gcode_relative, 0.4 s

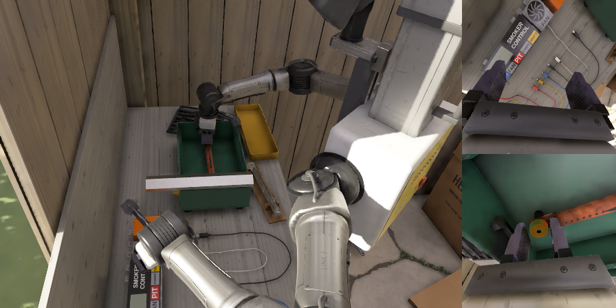R 584 -6 87, 0 0 -100, -63 77 0, 34. L 240 483 249, 40 -23 -89, -20 -97 16, 94. Base. Camera -161 768 965, 47 -58 -66, -74 -67 6

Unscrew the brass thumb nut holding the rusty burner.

T1 G91 G1 X0.0 Y0.2 Z0.4 A0.0 B0.0 C-46.9 S33.8
